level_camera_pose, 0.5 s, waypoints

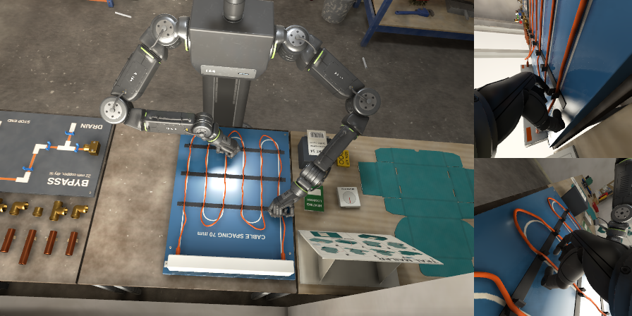R 58 1116 592, -1 99 -14, 100 0 -3, 16, tips 14 19 90, 14 58 91, 5 37 62, -9 34 54, -18 33 50. L 255 1116 337, 5 74 -67, 100 0 7, 18, tips 13 -18 91, 14 -61 91, 6 -36 62, -8 -33 55, -18 -33 48. Base. Camera 1137, 8 89 46, 100 -9 0
R515779398499599486600500497016t500500500i500500500m500500500r500500500l500500500 L564779334505574433600500507018t500500500i500500500m500500500r500500500l500500500 B500500500

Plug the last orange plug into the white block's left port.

R515775398499599486600500497016t500501500r500500501 L564774333505574433600500507015t501496499i501506499l501500502
